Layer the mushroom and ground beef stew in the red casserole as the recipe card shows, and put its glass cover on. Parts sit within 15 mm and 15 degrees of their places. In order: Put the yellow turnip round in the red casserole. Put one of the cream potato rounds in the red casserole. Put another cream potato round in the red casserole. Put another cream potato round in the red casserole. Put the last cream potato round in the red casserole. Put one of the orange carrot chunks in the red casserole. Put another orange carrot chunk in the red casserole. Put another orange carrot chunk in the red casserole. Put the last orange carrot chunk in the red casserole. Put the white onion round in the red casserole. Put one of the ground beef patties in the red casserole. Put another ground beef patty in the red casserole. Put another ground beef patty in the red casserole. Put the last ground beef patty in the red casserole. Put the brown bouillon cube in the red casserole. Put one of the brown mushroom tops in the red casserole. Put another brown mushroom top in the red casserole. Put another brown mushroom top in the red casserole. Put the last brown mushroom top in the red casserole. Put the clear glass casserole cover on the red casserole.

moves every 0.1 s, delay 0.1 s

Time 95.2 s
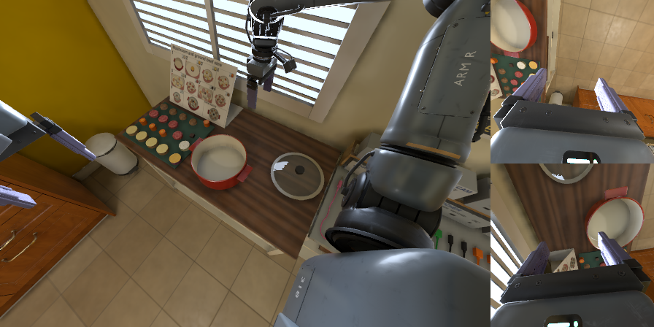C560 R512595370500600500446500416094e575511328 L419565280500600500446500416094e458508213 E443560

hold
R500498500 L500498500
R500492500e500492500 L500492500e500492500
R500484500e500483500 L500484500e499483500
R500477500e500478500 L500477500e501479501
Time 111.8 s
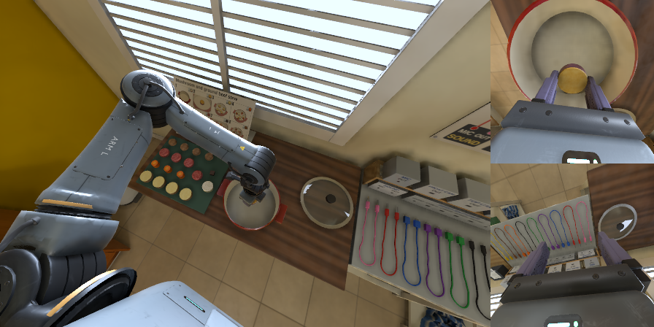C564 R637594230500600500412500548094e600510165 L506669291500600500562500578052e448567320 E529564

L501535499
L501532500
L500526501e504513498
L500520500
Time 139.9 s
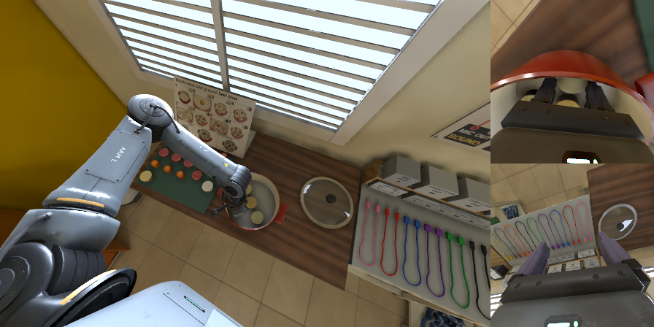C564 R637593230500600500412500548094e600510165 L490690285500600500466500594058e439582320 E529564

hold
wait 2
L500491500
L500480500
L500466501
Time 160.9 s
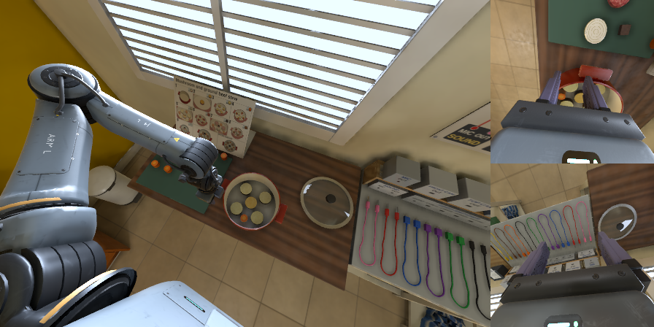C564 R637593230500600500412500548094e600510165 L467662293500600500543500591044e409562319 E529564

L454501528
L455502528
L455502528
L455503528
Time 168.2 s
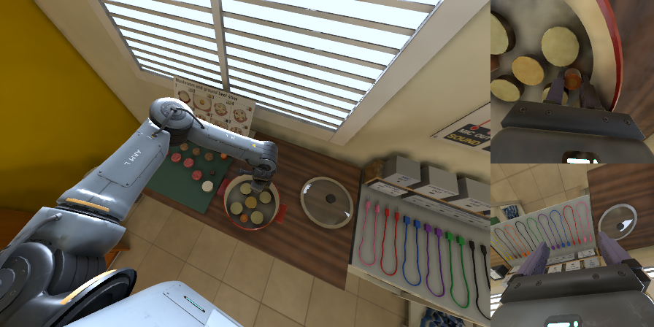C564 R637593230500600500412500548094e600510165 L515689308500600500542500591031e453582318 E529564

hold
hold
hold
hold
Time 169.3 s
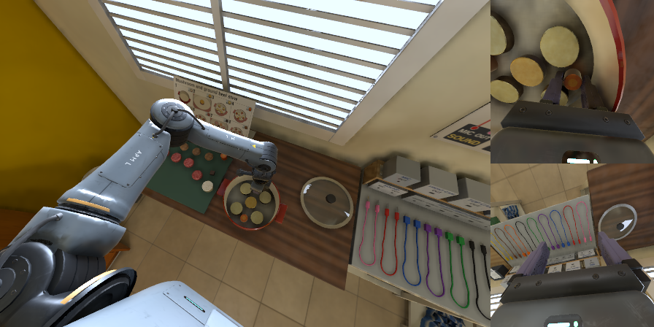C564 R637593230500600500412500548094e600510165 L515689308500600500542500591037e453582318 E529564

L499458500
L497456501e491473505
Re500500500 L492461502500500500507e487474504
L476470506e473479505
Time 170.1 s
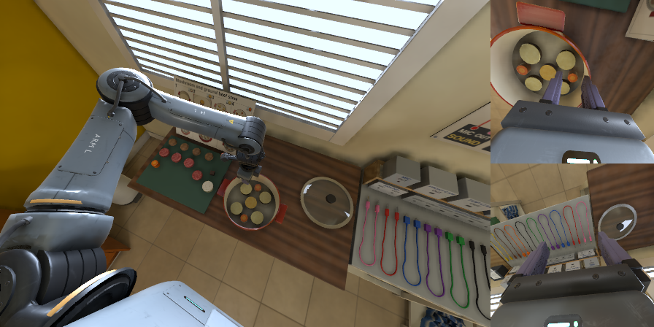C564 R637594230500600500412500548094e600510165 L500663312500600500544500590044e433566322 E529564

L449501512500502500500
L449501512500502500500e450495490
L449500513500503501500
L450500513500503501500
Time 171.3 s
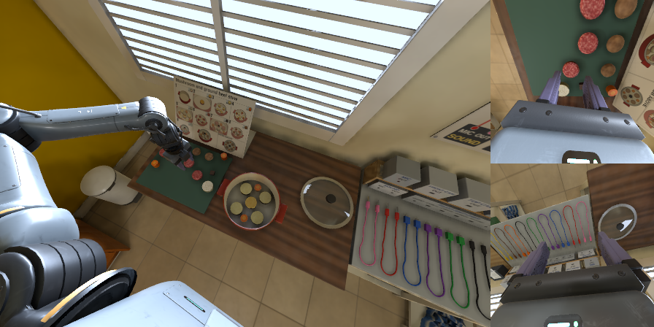C564 R637593230500600500412500548094e600510165 L432664329500600500554500584044e372568298 E529564

L450507513500502500500
L450508513500502500500
L450510512501503501500
L452513512501503501500
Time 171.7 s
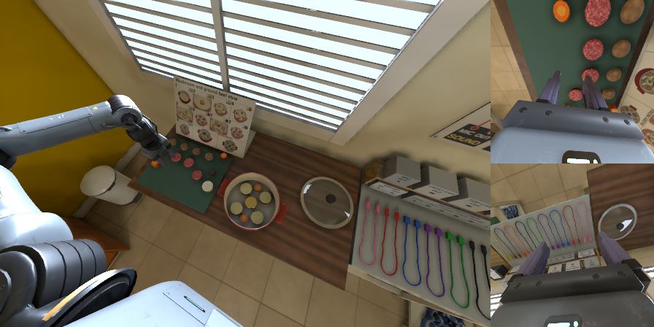C564 R637593230500600500412500548094e600510165 L409666335501600499558500582044e362570287 E529564

L455517511500502500500
L463520509500502500500
L472522507501502500500
L485519504501502500500
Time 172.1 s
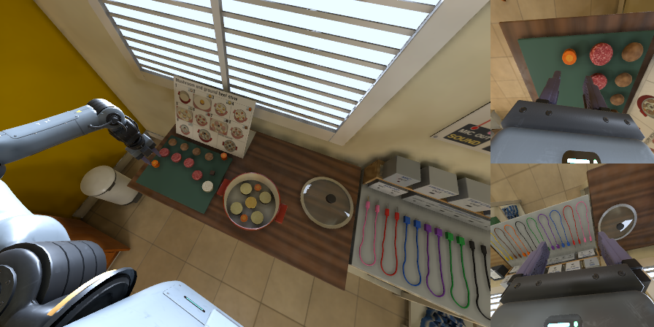C564 R637593230500600500412500548094e600510165 L390674340500600499561500579044e359571283 E529564

L494513501
L499506501500501501500
hold
L500500500
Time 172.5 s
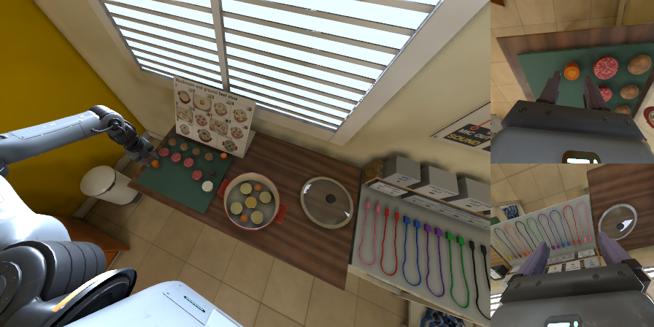C564 R637593230500600500412500548094e600510165 L385680341500600500563500578044e360571284 E529564

hold
hold
hold
L500505500
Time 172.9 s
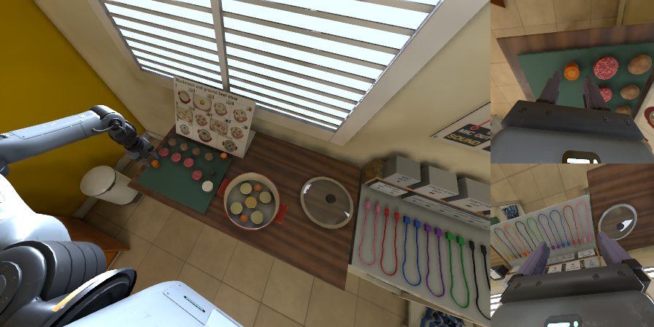C564 R637593230500600500412500548094e600510165 L385680341500600500563500578044e360571284 E529564

L500511500
L500516500
L500517500
L501514499
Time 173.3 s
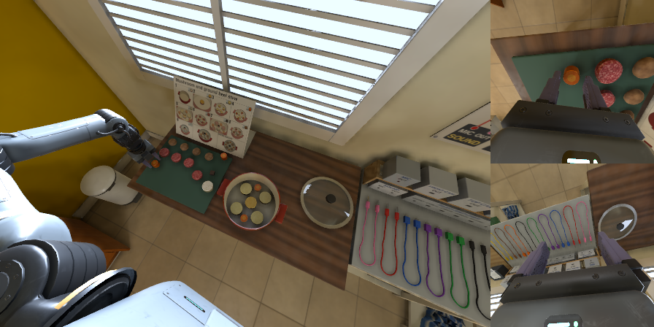C564 R637593230500600500412500548094e600510165 L385685341499600500563501578044e362572286 E529564

L500509499500500500482
L500504500
L501502500
hold
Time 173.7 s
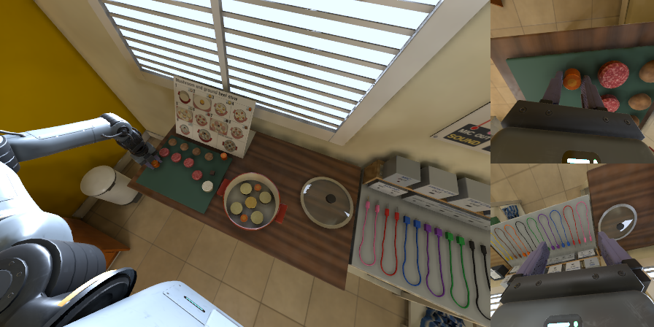C564 R637593230500600500412500548094e600510165 L386689341499600500563501578032e363573288 E529564

L500501500
hold
L500501500500500499494
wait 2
L500493500
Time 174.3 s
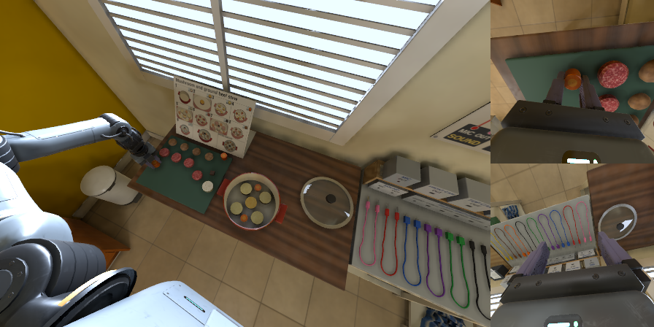C564 R637593230500600500412500548094e600510165 L386689341500600500563500578031e363573288 E529564

L501484500
L506473498
L513466494
L525467490500503501500
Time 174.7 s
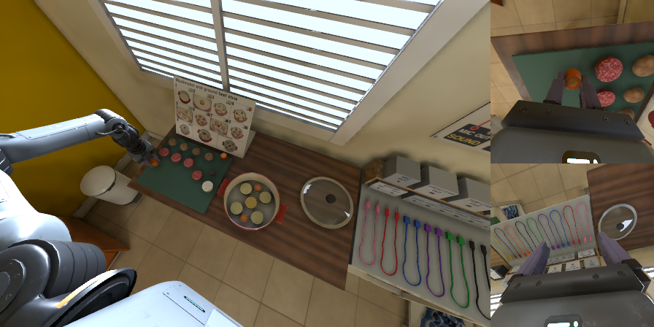C564 R637593230500600500412500548094e600510165 L387682340500600500563500578031e361572284 E529564

L536472486500508501500
L543479483500512500500
L544484482499515500500
L546488482499517500500
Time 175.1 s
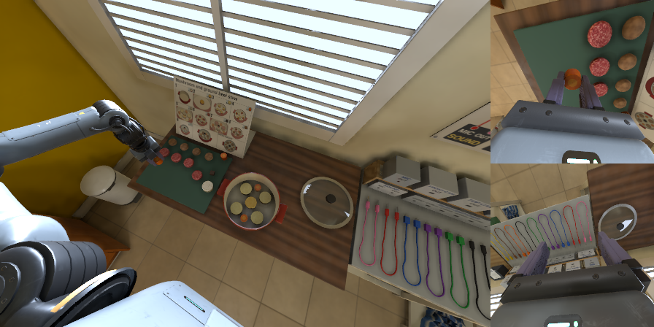C564 R637593230500600500412500548094e600510165 L401669334500600501571500570031e359570282 E529564

L546490482500517499500
L547493481499517499500
Re500500499 L547494482499517500500e520495526
L547495482500517500500
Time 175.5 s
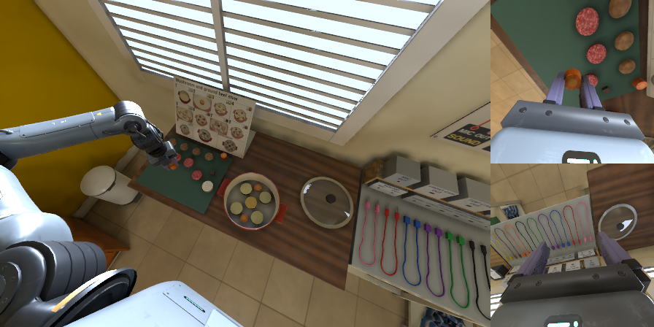C564 R637593230500600500412500548094e600510165 L422665326500600500587500549031e364570290 E529564

L546495482500517500500
L547497480499517500500
L547497482500517500500
L546499481500517500500e539497529
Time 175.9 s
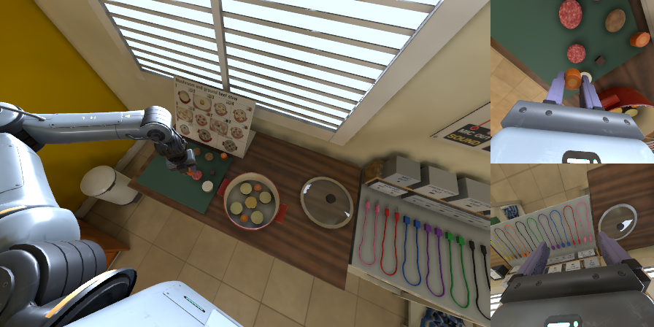C564 R637593230500600500412500548094e600510165 L443663318500600500597500525031e377568302 E529564

L547499481500517499500e544494526
L547499482499517499500
L548499481499517500500e551494523
L548500481500517500500e555490520
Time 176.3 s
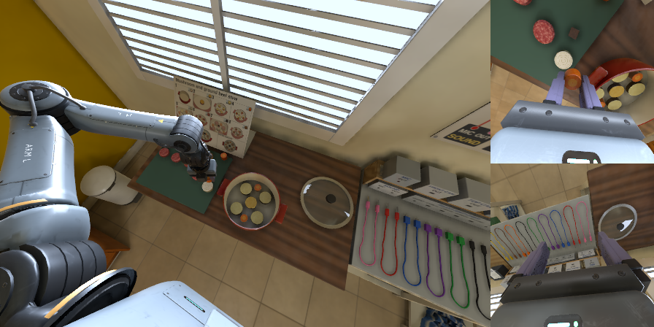C564 R637593230500600500412500548094e600510165 L464662309500600500600500498031e396567314 E529564

L545501483500517500500e555494514
L539503485500517500500e547499509
L532505487500516499500e536502505
L521506492500513499500
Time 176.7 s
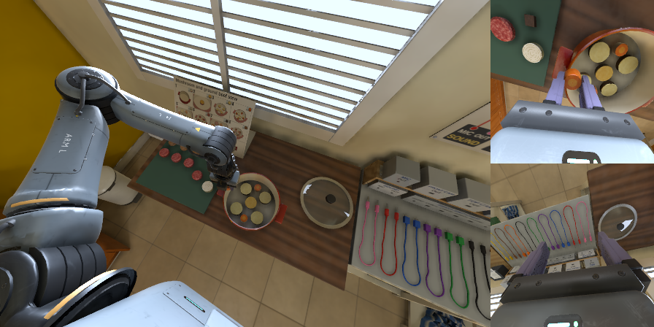C564 R637594230500600500412500548094e600510165 L484663301499600500596501472031e420565321 E529564

L509508496500510500500
L503505499
hold
hold
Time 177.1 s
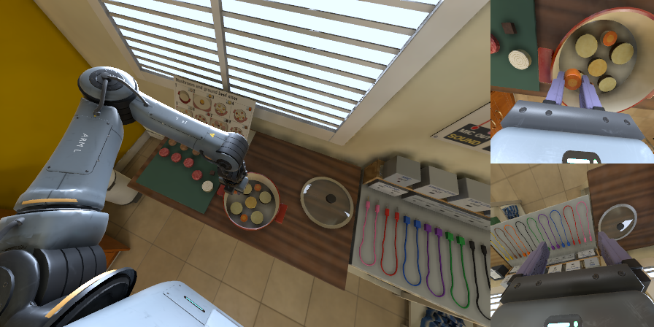C564 R637593230500600500412500548094e600510165 L489665299500600500591500458031e427566322 E529564

hold
L499506498
L498514498
L498526498
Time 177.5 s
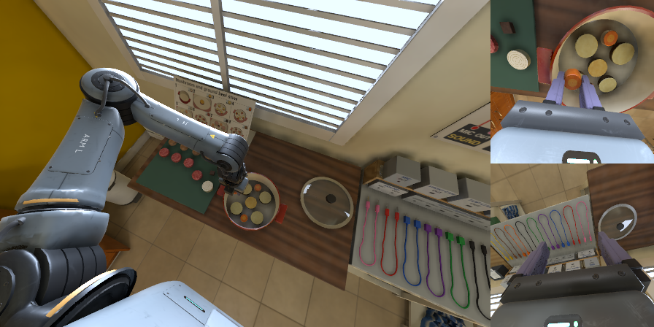C564 R637593230500600500412500548094e600510165 L489667299500600500591500458031e427566322 E529564

L500534500
L500536500
L500531500
L500525500
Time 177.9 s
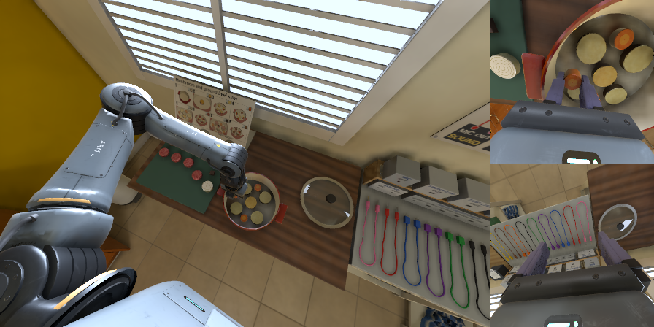C564 R637593230500600500412500548094e600510165 L489682299500600500591500458031e429575322 E529564

L500520500
L500513500e503506499
L500508500500500500510e502501500
L500504501500500500506
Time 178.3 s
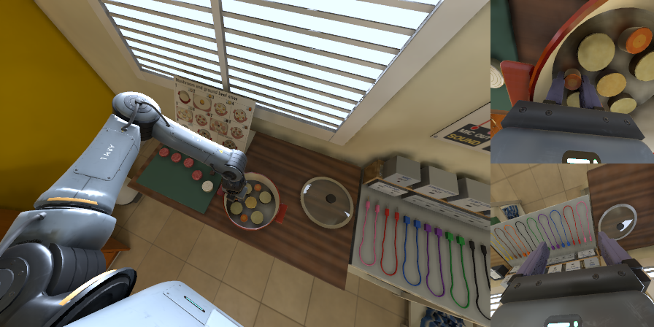C564 R637593230500600500412500548094e600510165 L489690298500600500591500458031e431581321 E529564

hold
hold
hold
hold
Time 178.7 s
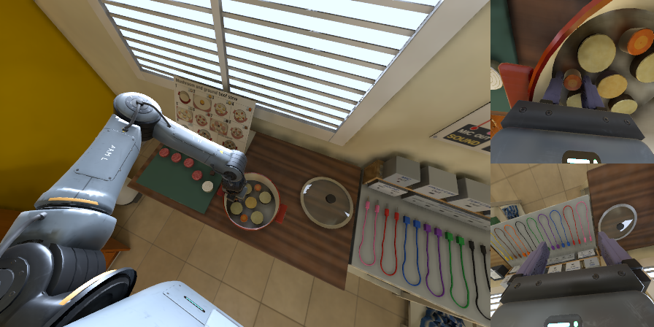C564 R637594230500600500412500548094e600510165 L489691299500600500591500458037e432581321 E529564

hold
hold
L500493500
L500484500
L500471500
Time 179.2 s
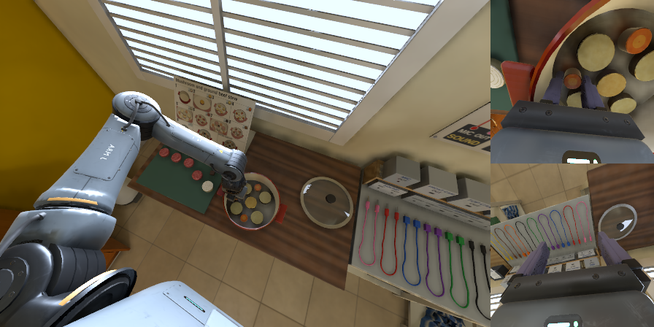C564 R637594230500600500412500548094e600510165 L489688299500600500591500458037e431580321 E529564

L499460500
L499457502
L498460506500500500507
L495468518500497500500e485477499
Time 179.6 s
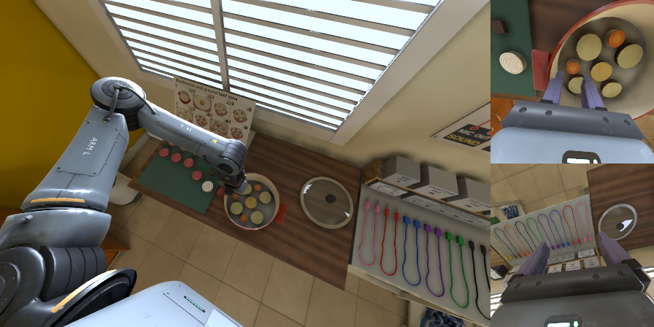C564 R637594230500600500412500548094e600510165 L489671299500600500591500458037e428571322 E529564

L491478531499493501500
L487488541499489501500
L486494546500485500500
L485499548500484500500
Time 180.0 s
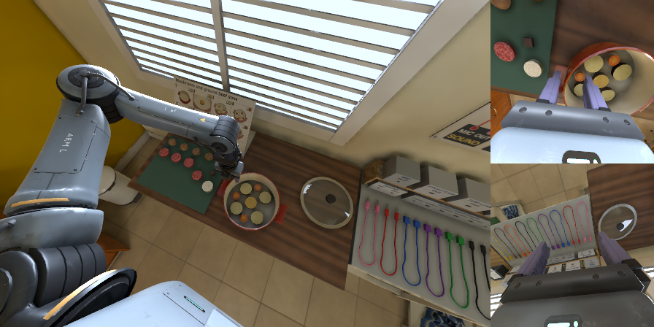C564 R637594230500600500412500548094e600510165 L484663314500600500595500470044e419564321 E529564

L485502548500484500500
L485505547501484500500
L485509546501484500500
L486517543500484500500e501507501
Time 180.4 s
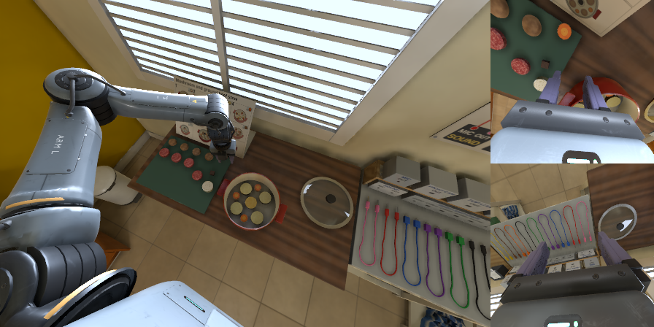C564 R637594230500600500412500548094e600510165 L478664335500600500600500495044e413565320 E529564

L488524538500484500500e507510502
L492529526501484500500
L496529515501484500500
L498523506501487500500
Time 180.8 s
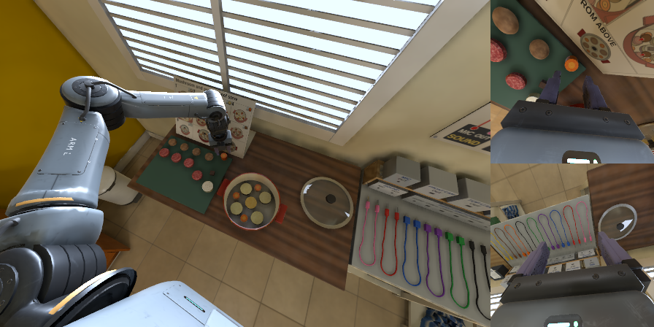C564 R637593230500600500412500548094e600510165 L473675350500600500598500520044e415570320 E529564

L500514502501491500500
L500506500
L500501500500499500500
L500500500
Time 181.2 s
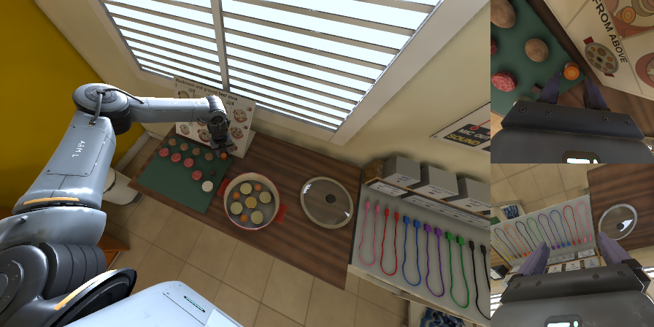C564 R637593230500600500412500548094e600510165 L473680351500600500595500531044e417574320 E529564

hold
hold
hold
L500505500
L500511500
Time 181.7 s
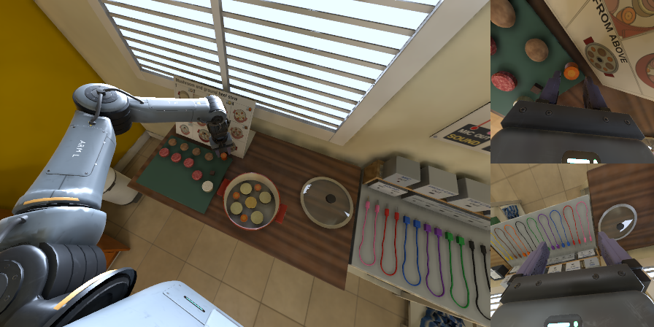C564 R637593230500600500412500548094e600510165 L473680351500600500595500531044e417574320 E529564

L500516500
L500517500
L499514500
L499509500500500500482
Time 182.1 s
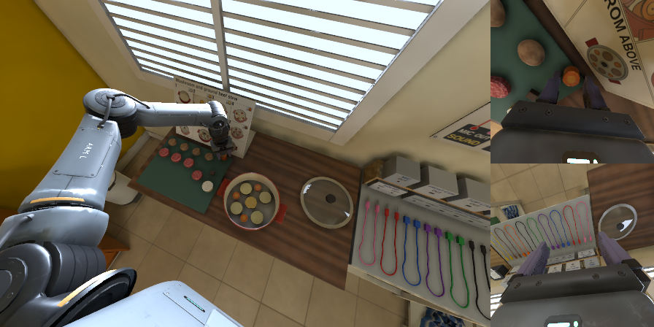C564 R637593230500600500412500548094e600510165 L473687351500600500595500531044e418578320 E529564

L500504500
L500502500
L500501500
hold
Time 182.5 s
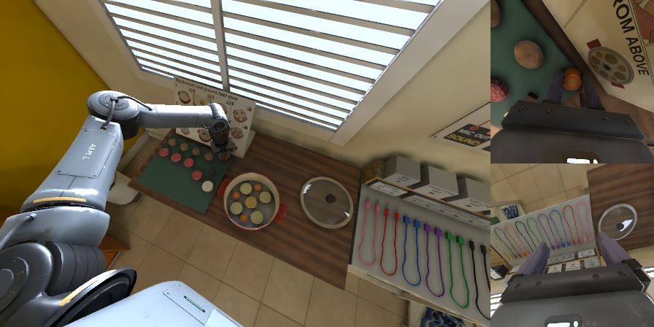C564 R637593230500600500412500548094e600510165 L473689351500600500595500531031e419579320 E529564

hold
hold
L500500500500500500494
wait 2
L500493500
L500483499
L502469498
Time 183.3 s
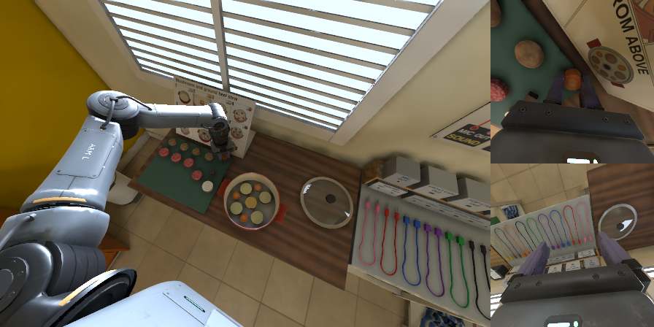C564 R637593230500600500412500548094e600510165 L473688351500600500595500531031e419578320 E529564

L505459495e491478500
L511458486500503500500e495477501
Re500500499 L517463477500506500500e500480501
L524471469500509500500
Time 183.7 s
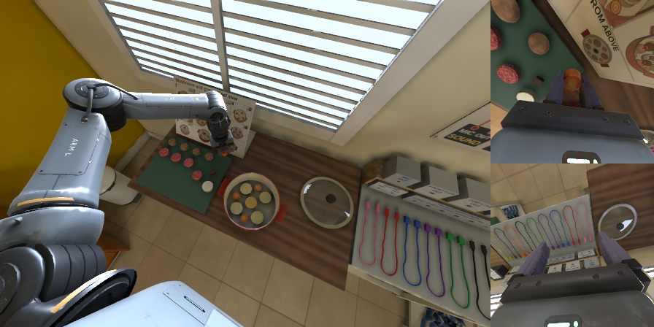C564 R637593230500600500412500548094e600510165 L475672347500600500596500529031e415570320 E529564

L528481464499511500500
L530489461499512500500
L531495459499512501500
L531499459500512500500
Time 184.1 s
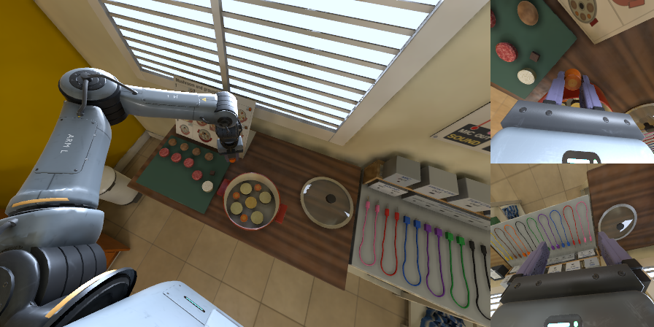C564 R637593230500600500412500548094e600510165 L487662332500600500599500514031e420565321 E529564

L531500459500512500500e530499502
L530500459499512500500e534497500
L531500460499512500500e535499499
L531500459500512500500e541491496
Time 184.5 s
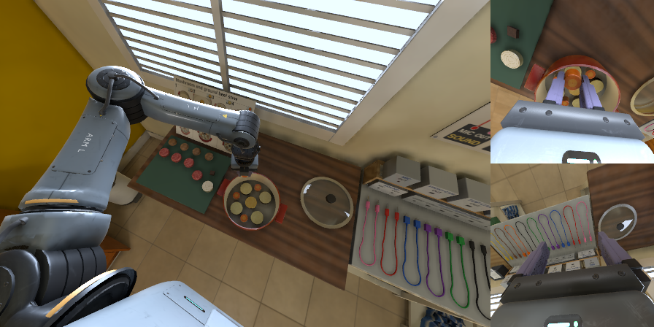C564 R637593230500600500412500548094e600510165 L501662314500600500600500495031e434565322 E529564

L531500459500512500500e542491494
L531500461500512500500e541496492
L529502461499512500500
L526503466500512499500
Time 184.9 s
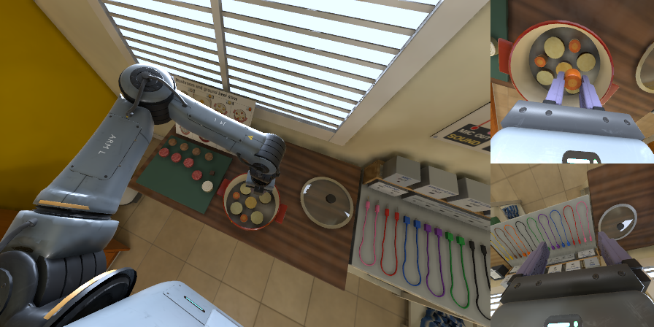C564 R637593230500600500412500548094e600510165 L514662296499600500597501477031e452563319 E529564

L521505473500511499500
L514507482500509500500
L507507491500507500500
L502504497
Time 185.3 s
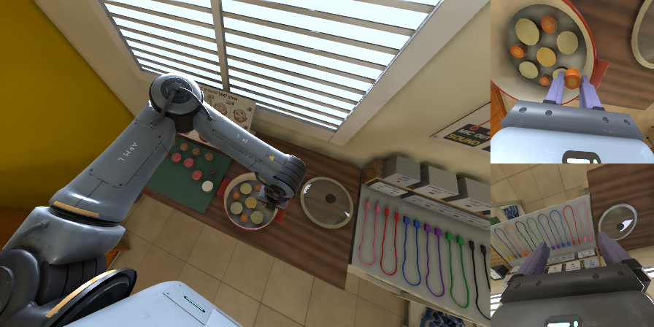C564 R637593230500600500412500548094e600510165 L524664283500600500592500461031e465565315 E529564

hold
hold
L500507500
L500515500
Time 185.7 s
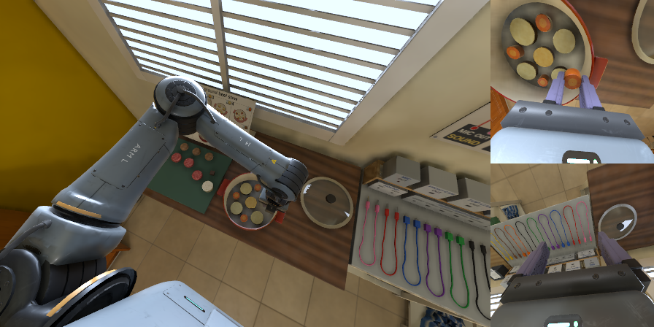C564 R637593230500600500412500548094e600510165 L524665282500600500591500458031e466566314 E529564

L500526500
L499534500
L500535500
L500532500
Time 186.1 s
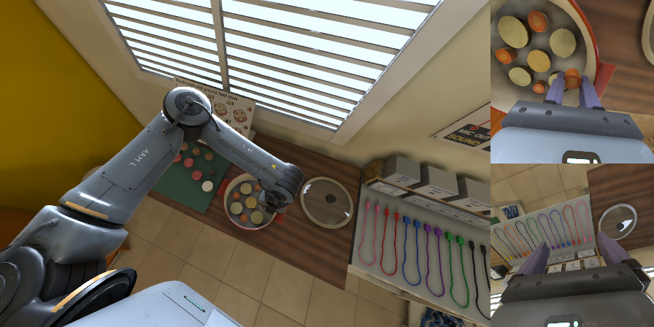C564 R637593230500600500412500548094e600510165 L524676282500600500591500458031e468573314 E529564

L500526500
L500520500e503510497
L500513500e502506498
L500507500500500500510e501503499
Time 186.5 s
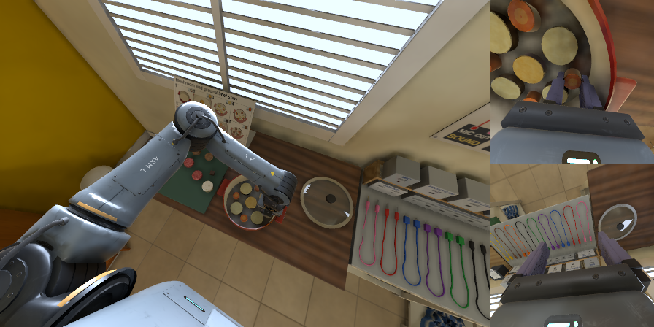C564 R637593230500600500412500548094e600510165 L524688282500600500591500458031e469580312 E529564

L499504500500501500506
hold
hold
hold
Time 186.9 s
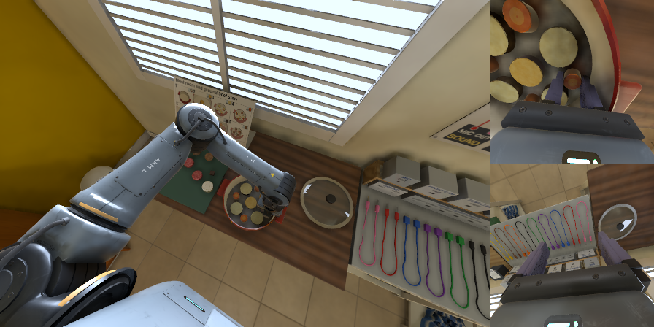C564 R637594230500600500412500548094e600510165 L524690283500600500590500457039e470581312 E529564

hold
hold
hold
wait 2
L500491500
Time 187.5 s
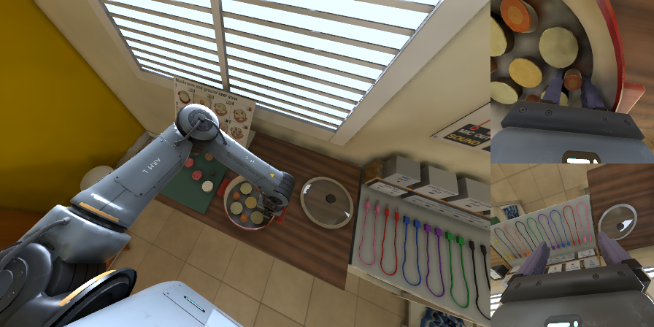C564 R637593230500600500412500548094e600510165 L524690282500600500590500457037e470581312 E529564

L500481500
L500466501
L500455501
L496455502
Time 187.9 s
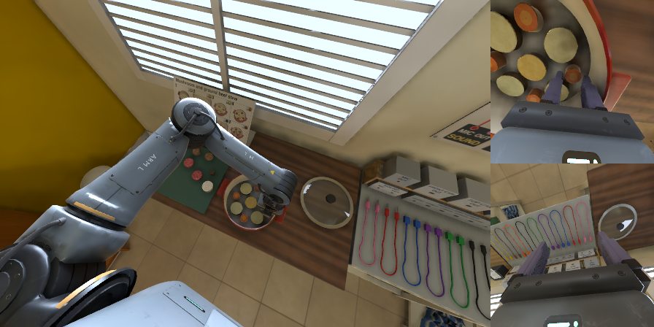C564 R637593230500600500412500548094e600510165 L524682282500600500590500457037e468576313 E529564

L488461504500499501527
L474472510e473477511
L460482517500498500500
L452492519499496500500
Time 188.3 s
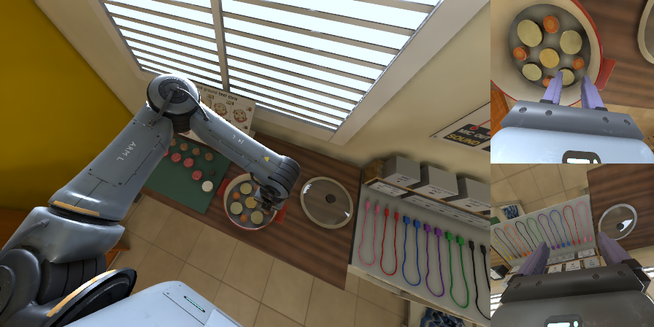C564 R637593230500600500412500548094e600510165 L518665285500600501591500458037e460565317 E529564

L450498520499495501500
L450500520500495501500
L449500520500495500500e444496502
L449500520500495500500e442496498
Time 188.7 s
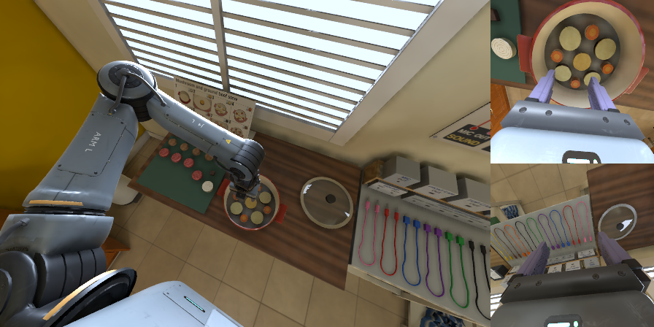C564 R637594230500600500412500548094e600510165 L496662294500600500593500464064e436562322 E529564

L449500521500495500500e443498493
L450501520500495500500
L451503520500495500500
L454513518500494501500
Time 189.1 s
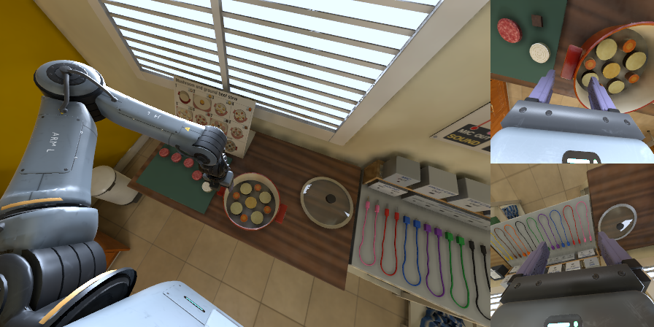C564 R637593230500600500412500548094e600510165 L474662303501600500596500472064e409561319 E529564

L462523516500494501500
L474532510500495500500
L486534506500495500500
L494527502501496500500
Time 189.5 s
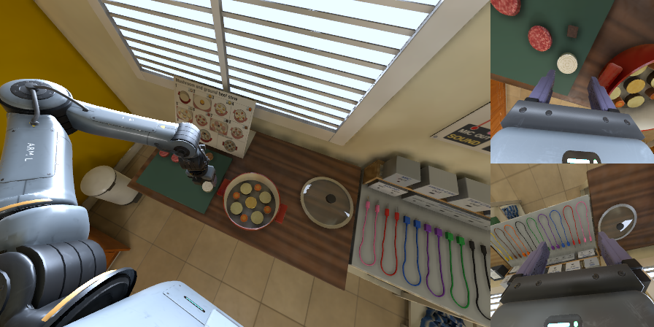C564 R637593230500600500412500548094e600510165 L457672310500600500598500480064e393567313 E529564

L498516501501497500500
L499507500
hold
L501500500
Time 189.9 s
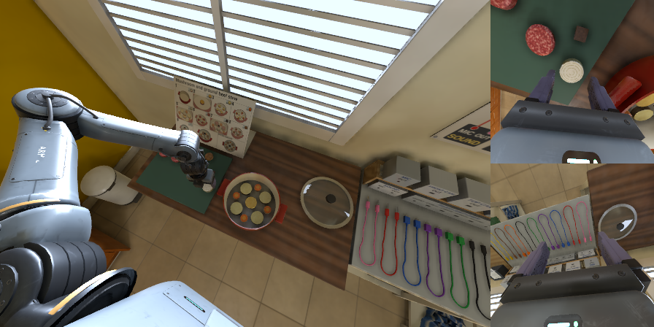C564 R637593230500600500412500548094e600510165 L455680310500600500599500485064e393571313 E529564

hold
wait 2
L500506500
L500512500
L499517499
